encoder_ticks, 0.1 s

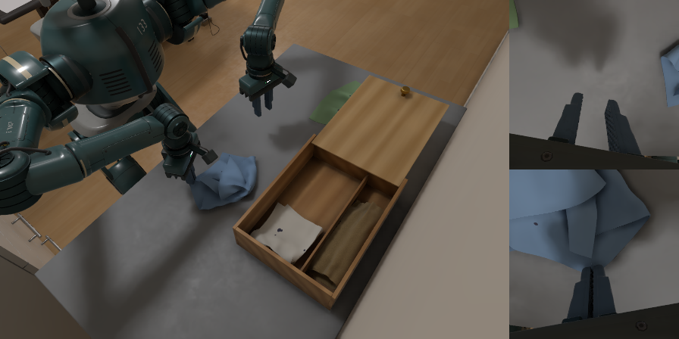R joints 105 32 -109 119 -83 75 60, 361 -92 34, -1 -1 -100, 42 -91 0, 2. L joints 113 46 -108 117 -77 82 56, 396 175 89, 0 1 -100, -20 -98 0, 28. Torso joints 258. Base. Camera 833 -355 739, -40 43 -80, 79 62 -6
3247,2413,811,3407,1105,2903,2726,2,3333,2576,814,3378,1176,2982,2681,28,258,0,0,2048

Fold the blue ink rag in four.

3250,2442,808,3422,1102,2907,2679,1,3333,2576,814,3378,1176,2982,2682,28,258,0,0,2048
